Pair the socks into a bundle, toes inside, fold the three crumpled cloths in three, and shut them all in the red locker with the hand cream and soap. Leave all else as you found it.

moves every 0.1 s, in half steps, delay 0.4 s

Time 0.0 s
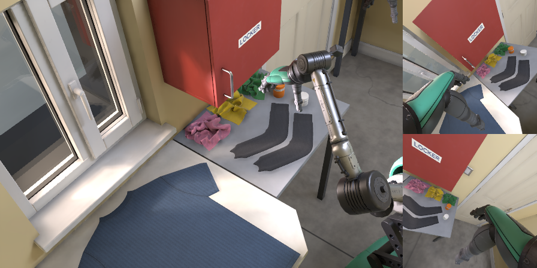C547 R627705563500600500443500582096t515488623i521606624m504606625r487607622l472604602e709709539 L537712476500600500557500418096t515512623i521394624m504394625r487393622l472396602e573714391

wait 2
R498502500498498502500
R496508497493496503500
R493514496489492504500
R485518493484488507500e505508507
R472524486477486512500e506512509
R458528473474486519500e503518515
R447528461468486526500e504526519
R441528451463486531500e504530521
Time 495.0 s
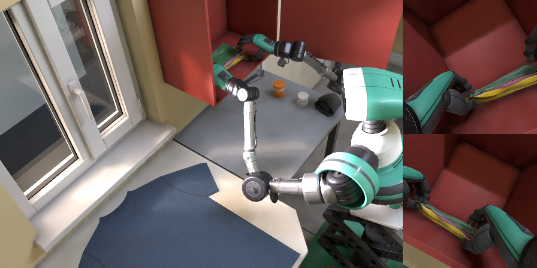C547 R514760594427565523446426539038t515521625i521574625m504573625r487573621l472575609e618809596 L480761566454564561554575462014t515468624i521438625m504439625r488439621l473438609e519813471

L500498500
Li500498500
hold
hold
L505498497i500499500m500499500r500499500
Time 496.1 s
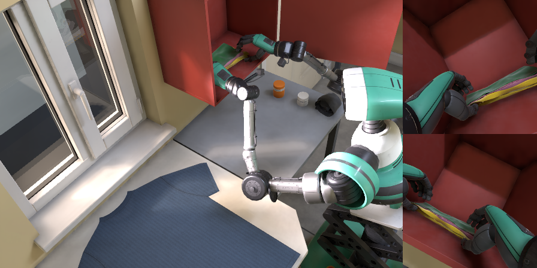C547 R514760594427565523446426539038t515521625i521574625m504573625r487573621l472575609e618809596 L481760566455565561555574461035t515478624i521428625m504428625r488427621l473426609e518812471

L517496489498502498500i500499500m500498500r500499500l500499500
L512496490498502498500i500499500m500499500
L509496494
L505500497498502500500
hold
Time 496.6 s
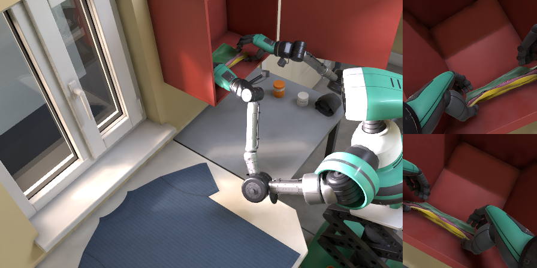C547 R514760594427565523446426539038t515521625i521574625m504573625r487573621l472575609e618809596 L486760563457566561555573459038t515480624i521427625m504427625r488426621l473424609e518813470

hold
hold
R515496487502502500500t500498500i500501500m500502500r500502500l500502500 L517496485502500500500
R532492472505504503500i500502500m500503500r500503500l500503500 L537492469
R547488461507506506500t500497500i500503500m500503500r500503500l500503500e513502509 L550488455504502503500
R554488454507506506500i500502500 L557488448e496506471
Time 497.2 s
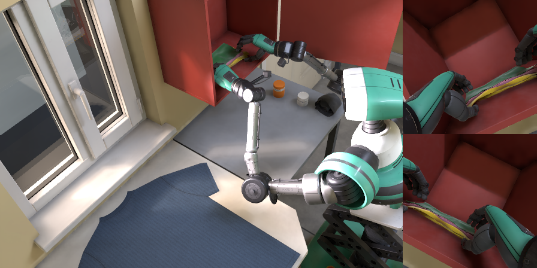C547 R514760594427565523446426539038t515521625i521574625m504573625r487573621l472575609e618809596 L487760562458568561555572457039t515480624i521426625m504426625r488426621l473423609e518812469

R557490452507506504500t500497500i500502500m500502500r500502500l500502500 L558490446502502502500
R554492454507506504500 L555488448502502502500
R544494462505506503500t500497500i500503500m500503500r500503500l500503500 L544492454502502502500
R535498470505506503500i500502500 L528494461
R524512480504506503500t500496500i500504500m500504500r500504500l500504500 L510498463500500502500
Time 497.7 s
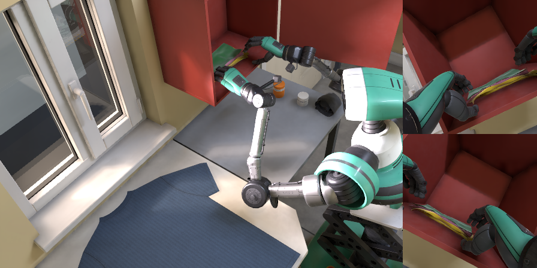C547 R523758586426561528450422537043t515518625i521576625m504576625r487576621l472578609e620810597 L496758553458565563553574459039t515480624i521426625m504426625r488426621l473423609e517814465

R518530491502506502500t500498500i500502500m500502500r500502500l500502500 L494500460498496502500
R517554497502504502500t500495500i500505500m500505500r500505500l500504500 L477502451496492501500
R518574502502504502500t500498500i500502500m500502500r500502500l500502500e550546506 L465502440495490503500
R519590506502504500500t500494500i500506500m500506500r500506500l500505500e564550507 L457504430495488503500
R519596508502504500500t500498500i500502500m501502500r500502500l500502500e569552502 L452506427497486504500
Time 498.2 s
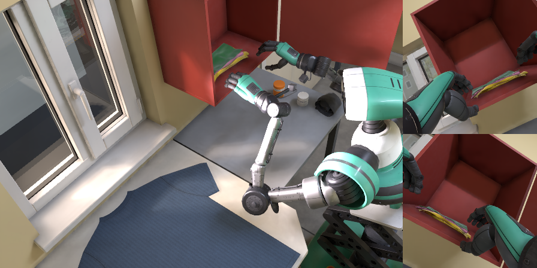C547 R534758577426557536455418536050t515514625i521579625m504579625r487580621l472582609e621811597 L506756541457563564551576460039t515480624i521426625m504426625r488426621l473423609e517816458

R518594512500506500500t500494500i500506500m501506500r500506500l501504499e570548498 L451506429497484504500
R517588516500506500500t500497500i500502500m500502500r500502500 L452508433495484505500
R520584522498506500500t500493500i500506500m500506500r500506500l500505498 L452510437493484505500
R521582527496506497500t500497500i500502500m500502500r500502500l500502499 L449516441493484503500
R524580533495506495500t500494500i500506500m500506500r500506500l500505498e572512498 L444522442495484503500
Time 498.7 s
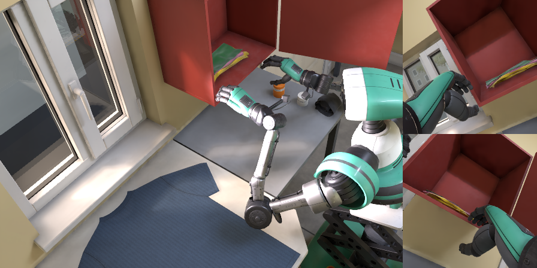C547 R539778578426555539458417536062t515509625i521585625m504586625r487586622l472588609e635823598 L495757524449564558553576462039t515480624i521426625m504426625r488426621l473423609e518818446

R529578537493508493500t500497500i500503500m500503500r500503500l500503499e573502501 L442526441495482505500
R531574537491508492500t500494500i500507500m500507500r500507500l500506498e567496499 L444528446493482505500
R529566537491506494500t500497500i500503500m500503500r500503500l500503499e561492500 L449526451493484503500
R522554531493506494500t501494500i499506500m500506500r500506500l500505498e547492499 L459524463496488501500
R518538524495504495500 L469516473498490502500
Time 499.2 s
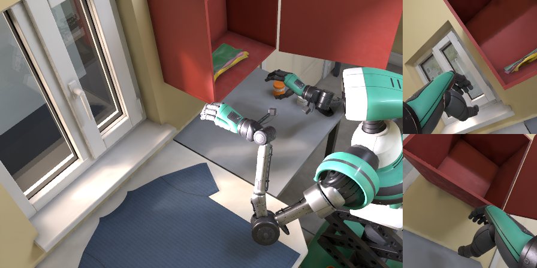C547 R545801584429556542459418541073t515502625i521591625m504591625r487591622l473593608e655831596 L481761507440564547555576467039t515480624i521426625m504426625r488426621l473423609e522822433

R510518512497502495500 L485508485498494502500
hold
R500500500 L500500500
hold
L500498500
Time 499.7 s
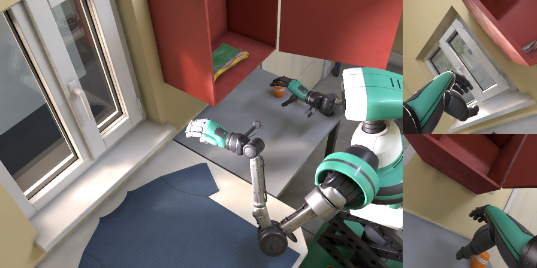C547 R552817593434563542457423548090t515494625i521600625m504599626r487600622l473599605e670829595 L468768495433564536557577471039t515480624i521426625m504426625r488426621l473423609e527827426

hold
R500500500 L500500500
hold
Re505494497 L500502500e509498494
R500500500e507486493 Le514494493
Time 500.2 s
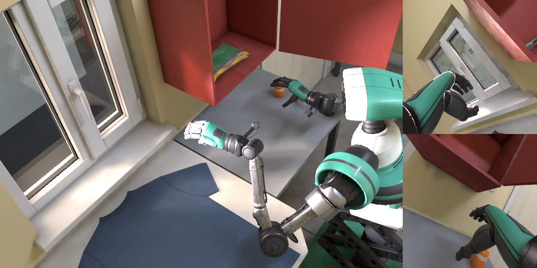C547 R552818593435564541457424549092t515493625i521600625m504600626r487600622l473600605e670829596 L467768494432565535557576470039t515480624i521426625m504426625r488426621l473423609e527827426

Re510482492 Le517494495
Re510480490 Le521494496
R500502500e511476488 Le524492495
Re513474488 Le528490493
Re513472486 L500502500e530488494
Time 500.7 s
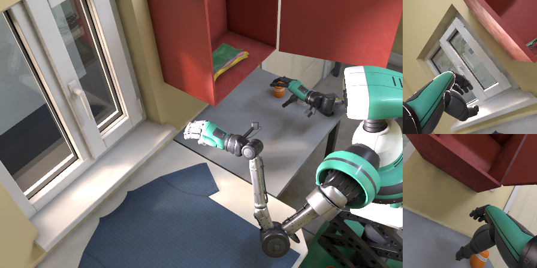C547 R552818593435564542457424549092t515493625i521600625m504600625r487600622l473600605e671828595 L467768494432564535557576471039t515480624i521426625m504426625r488426621l473423609e528826425

R502502500e511468484 Le534486495
Re511466484 Le536484493
Re511464484 Le536482493
R500502500e510466482 Le538480493
Re508464481 Le538478493
